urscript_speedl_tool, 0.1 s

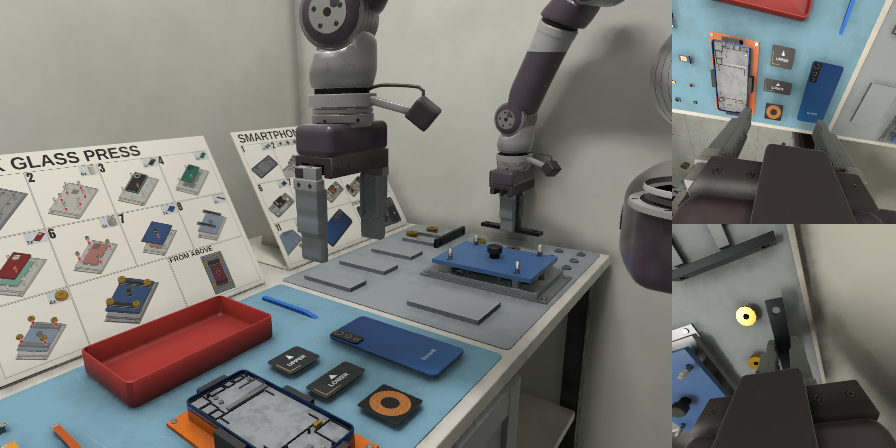R 363 273 993, 3 100 5, 74 -5 67, 19. L 5 147 504, -1 100 0, 65 0 76, 88. Base. Camera 322, -1 25 97, 100 4 0

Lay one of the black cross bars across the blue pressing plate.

speedl(in_tool([-0.142, -0.150, -0.083, 0.03, -0.05, 1.35]), a=5) # right
rq_move(225) # right
speedl(in_tool([0.000, 0.000, 0.000, 0.00, 0.00, 0.00]), a=5) # left
rq_move(15) # left
set_base([0.000, 0.000, 0.00])
